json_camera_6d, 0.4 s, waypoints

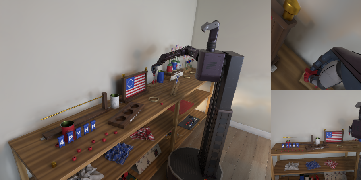R 203 -189 1861, -4 93 37, -80 -25 54, 5, tips 12 31 104, 18 48 105, 3 49 104, -11 46 102, -23 46 92. Base. Camera 701, 3 -93 -37
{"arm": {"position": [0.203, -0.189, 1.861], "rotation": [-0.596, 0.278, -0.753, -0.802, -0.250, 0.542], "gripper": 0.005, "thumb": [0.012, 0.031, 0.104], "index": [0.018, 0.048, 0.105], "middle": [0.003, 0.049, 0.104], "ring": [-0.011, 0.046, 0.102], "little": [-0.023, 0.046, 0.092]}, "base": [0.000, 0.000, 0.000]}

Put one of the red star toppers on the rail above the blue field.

{"arm": {"position": [0.197, -0.220, 1.767], "rotation": [-0.592, 0.279, -0.756, -0.805, -0.240, 0.542], "gripper": 0.000, "thumb": [0.013, 0.052, 0.095], "index": [0.017, 0.034, 0.099], "middle": [0.004, 0.045, 0.103], "ring": [-0.010, 0.043, 0.101], "little": [-0.023, 0.047, 0.092]}, "base": [0.000, 0.000, 0.000]}
